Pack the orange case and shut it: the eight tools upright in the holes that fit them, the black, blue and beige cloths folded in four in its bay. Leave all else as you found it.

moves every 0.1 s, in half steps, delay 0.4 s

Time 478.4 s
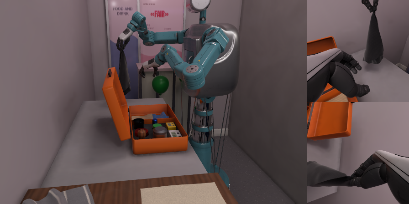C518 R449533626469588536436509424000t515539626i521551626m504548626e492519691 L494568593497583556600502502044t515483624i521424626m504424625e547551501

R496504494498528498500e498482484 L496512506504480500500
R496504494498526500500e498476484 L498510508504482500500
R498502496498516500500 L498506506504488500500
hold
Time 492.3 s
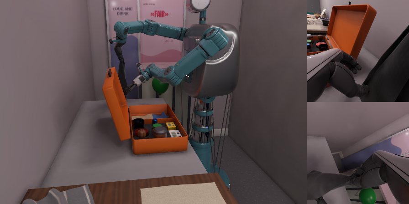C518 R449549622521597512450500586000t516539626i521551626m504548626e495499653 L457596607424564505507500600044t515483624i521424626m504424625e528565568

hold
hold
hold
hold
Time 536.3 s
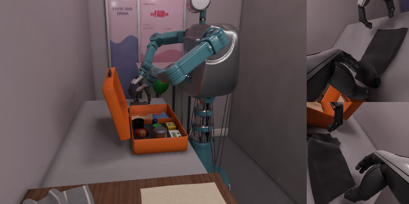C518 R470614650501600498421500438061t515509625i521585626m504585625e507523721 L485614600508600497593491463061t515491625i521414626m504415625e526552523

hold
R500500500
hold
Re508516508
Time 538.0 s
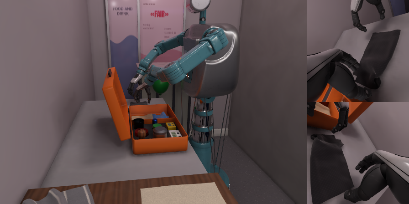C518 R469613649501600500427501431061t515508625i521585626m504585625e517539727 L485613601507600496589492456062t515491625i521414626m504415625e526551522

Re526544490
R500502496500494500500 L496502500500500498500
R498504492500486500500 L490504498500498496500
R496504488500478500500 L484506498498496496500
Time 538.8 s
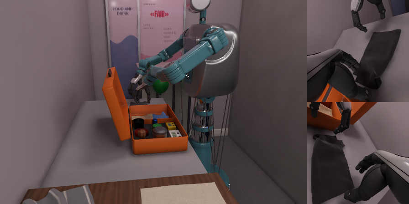C518 R469613649501600500431501428062t515508625i521585626m504585625e526553725 L484613601508600496589491456062t515491625i521414626m504415625e526551523

R496506484500468502500 L478510496498494496500
R496506482500468502500 L478510496498494496500
R496506484500470500500 L480508496498494496500
R498508484500470500500 L482508496500494496500
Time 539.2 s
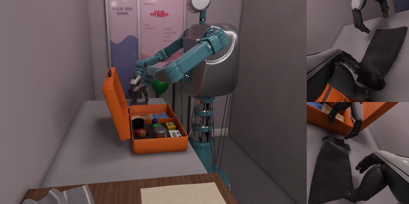C518 R468614645502600500447501415062t515508625i521585626m504585625e522552723 L480615600511599495591488460062t515491625i521414626m504415625e524551525

R498508484500468500500 L482510496500494496500
R498514484500468500500 L484512498
R496518484500468500500 L488514498
R498522486500470500500 L490518498498500500500
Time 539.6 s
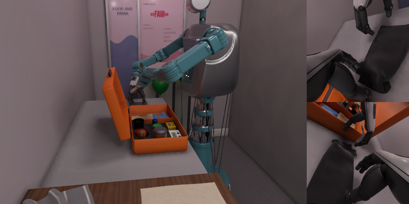C518 R467616642501600500468500405062t515508625i521585626m504585625e518553718 L476617599515599494592484464062t515491625i521414626m504415625e523551528

R500524486500470500500 L492518498
R500526488500472500500 L494518500
R498524490500476500500 L494520500
R498524494500486502500 L498520500
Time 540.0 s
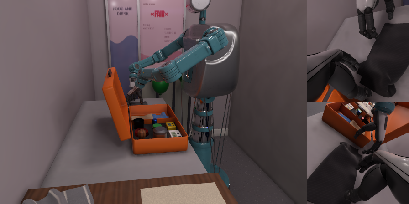C518 R467618638501600500491500400062t515508625i521585626m504585625e514554712 L473619599517598495593482467062t515491625i521414626m504415625e522551530

R500524498500494502500 L500520500
R502522500 L502518500
R500516500 L502514500
R500510500 L500508500
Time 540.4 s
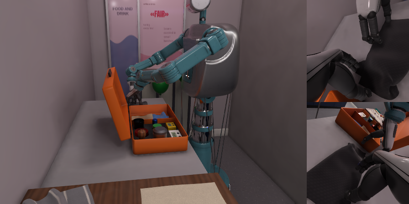C518 R467624636501600500512500401062t515508625i521585626m504585625e511557705 L471623598517598494593482467062t515491625i521414626m504415625e522553533

L500504500
hold
hold
hold
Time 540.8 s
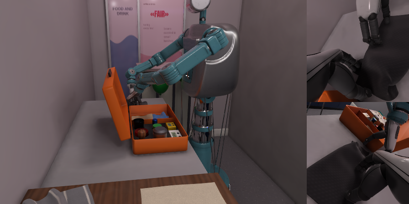C518 R467628635500600500515500401062t515508625i521585626m504585625e511559702 L471627598517598494593482467062t515491625i521414626m504415625e523555534

R500502500
R500504500 L500502500
R500504500 L500504500
R500504500
R500506500 Li500501500
L502504498
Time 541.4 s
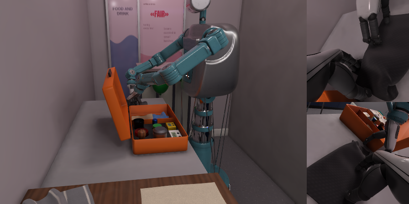C518 R467629635500600500514500401062t515508625i521585626m504585625e511559702 L471628598517598494593482467062t515491625i521414626m504415625e523555534

hold
Ri500501500
Lm500499500
Li501500499
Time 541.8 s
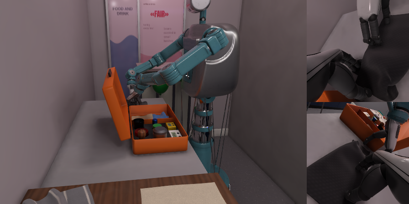C518 R467629635500600500514500401062t515508625i521585626m504585625e511559702 L471628598517598494593482467062t515491625i521414626m504415625e523555534

hold
Rm499501501
hold
Ri501501499 Li500500501
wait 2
Ri500500501
Li499500500m499500501
L502504498500498500500
Rm500501501 L504504496500494498500
R500504500t500501499 L504504494500494498500
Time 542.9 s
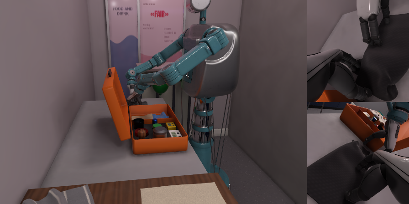C518 R467629635500600499514499401062t515508625i522586625m504585625e512559702 L471628598517598494593482467062t515491625i522415626m504415625e524555533

Rm501502500 L504504494500494498500m500499500
L504504494498492498500
R500504502 L504502494498492498500
Rt500499501 L506502494500492500500
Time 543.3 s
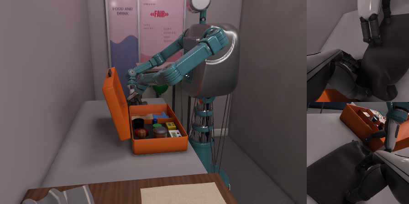C518 R467629635500600499514499401062t515508625i522586626m504585626e512559702 L472628598517598495594483469061t515491625i521415626m504415626e524555533

L506504494500494500500i501499500
Ri499499499 L506504496500494498500
R500504500m500501501 L504502496500492498500
R500506500 L504504496498492498500
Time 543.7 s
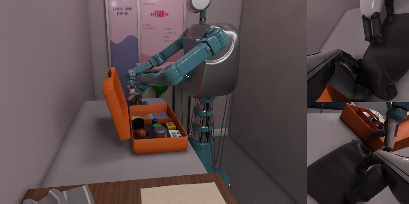C518 R467629635500600499514499401062t515509624i522586626m504586625e512559702 L473628597517598495595482474062t515491625i521415626m504415625e524556533

Rm499501501 L504504494498494498500m501500500
L506504494500494500500i500501500
R500504500 L506504494500492500500
L504502494500492498500
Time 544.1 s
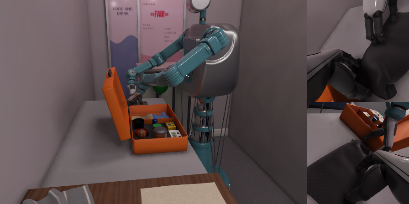C518 R467629635500600499514499401062t515508625i521585625m505586625e512559702 L474628596517598497596483479062t515491625i522414625m504414625e525557532

R500504502m500501500 L504502494500494498500i499501500
L504504494500494498500
L504504496498492498500m499500500
hold
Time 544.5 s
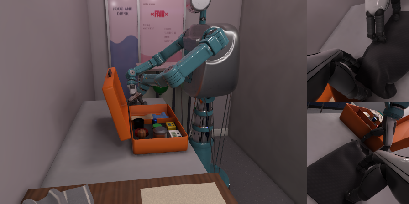C518 R467629635500600499514499401062t515508625i521585625m504585626e511559702 L475628596517599498597483484062t515491625i522414625m505414625e526557531

Rt500500499
hold
hold
R500492500 L502490500
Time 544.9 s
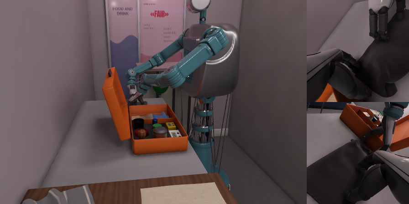C518 R467629635500600499514499401062t515508625i521585625m504586625e512559702 L475628595518598498598482488061t515491625i521415625m504415625e527558531

R500480500 L502476502500502500500
R498474498m500499500 L502466506502508502500
R498476498t500500501 L508466510502516502500
R498482498 L514474514502524502500
R496488498 L518484518502532504500
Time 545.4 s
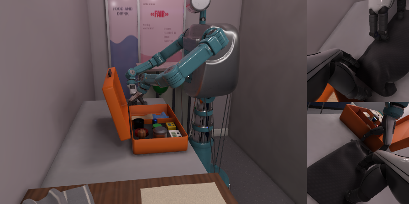C518 R467628635500600500514500401062t515508624i521585625m504586625e512559702 L476626595518598498598482489061t515491625i521415625m504415625e527558531

R496492496 L520486520502534506500
R496492496 L522486520502536506500
R496492496 L520488520502536506500e496484488
R496492496 L520488520504536504500
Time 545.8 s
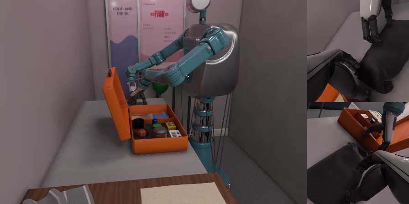C518 R466624635500600500514500401062t515508624i521585625m504586625e511557704 L478620597516599497596484475061t515491625i521415625m504415625e526555528

R496494496 L520488520504534504500
R496494496 L520488520502534504500
R496496494 L518492522502536504500
R498496494 L514496522504536504500
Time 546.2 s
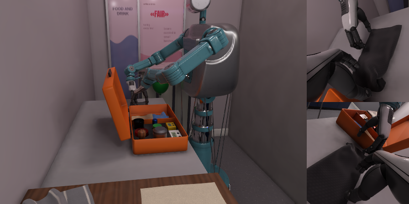C518 R465622634500600500514500401062t515508625i521585625m504585625e510556703 L482618601510599495586489450061t515491625i521415625m504415625e526553525

R500498492 L508500524504536502500
R500500490 L506504526504534502500
R500500490 L506504528504536502500
R500500490 L506506528504536500500
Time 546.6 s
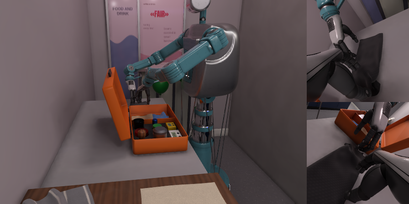C518 R465621633500600500514500401062t515508625i521585625m504585625e509556702 L486615606505600495570493429061t515491625i521415625m504415625e525550524

R500500490 L506506526504536500500e480480522
R500502490 L506504526504536502500e480480522
R502502488 L504506526504536502500
R502504488 L502510528504534502500
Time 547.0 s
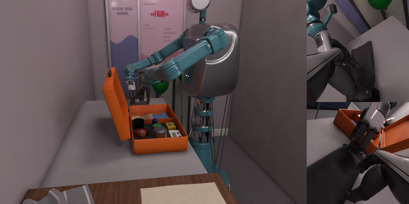C518 R465621631500600500514500401062t515508625i521585625m504585625e509556701 L487616612502600497549496413061t515491625i521415625m504415625e522548526

R504512484 L496520528502524502500
R506520480 L494532526500512500500
R508524478 L492534524500506500500
R508522480 L492532520
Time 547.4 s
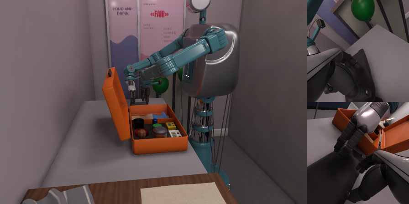C518 R465621629500600500514500401062t515508625i521585625m504585625e508557699 L488618617501600499525499403061t515491625i521415625m504415625e518544531

R508518484 L492526516500502500500
R506514488 L494520512500502500500
R502508494 L496510508
hold
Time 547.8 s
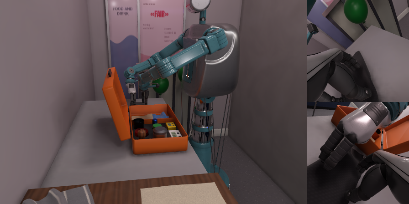C518 R466625625501600500514500401062t515508625i521585625m504585625e508558696 L487624623501600500515500401061t515491625i521415625m504415625e517548539

hold
hold
R500502500
R500504500 L500504500
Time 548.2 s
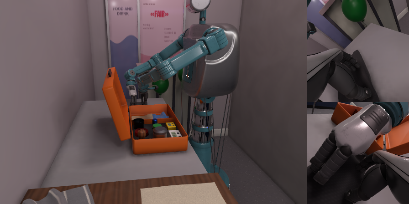C518 R467627623500600500514500401062t515508625i521585625m504585625e509560694 L486627625501600500514500401061t515491625i521415625m504415625e518551544

R500506500 L500506500
R500506500 L500506500
R500506500 L500504500
R500506500 L500504500
R500506500
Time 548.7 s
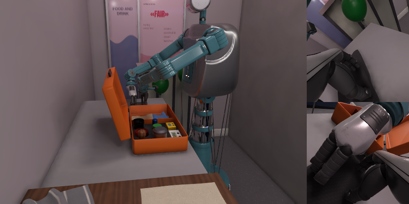C518 R467628623500600500514500401062t515508625i521585625m504585625e509560693 L486628625501600500515500401061t515491625i521415625m504415625e518551544

R500508500 L500502500
L500504500
R500508502502500500500
L498504500
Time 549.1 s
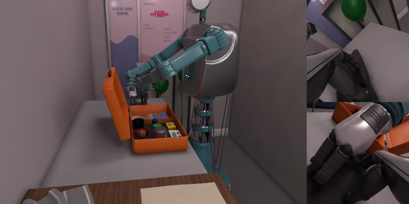C518 R467629623500600500514500401062t515508625i521585625m504585625e509561693 L486629625501600500514500401061t515491625i521415625m504415625e518552544

R500506502 L498504500
Li500499500
Rt500501500i501501501 Li501499500
Rm500501501
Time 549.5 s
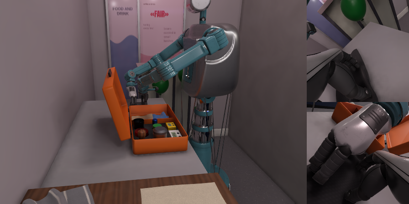C518 R467629622500600500514500401062t515508625i521585625m504585625e509561693 L486629625500600500514500401061t515491625i521415625m504415625e519552544

Rt499501499
hold
Rt500505500i500497500m500495501 L500504500t500496500i500505500m500505500
R502506500t500506500m500495500
Rm500495500 L500504500500500500500t500496500i500505500
Rt500505501i500496500m500495500 L500506498t500496500i500505500m500505500
Rt500504500i500496499m500495500 Lt500496500i500505500m500505500
Rt500504500i500496500m500495500 Li500505500m500505500
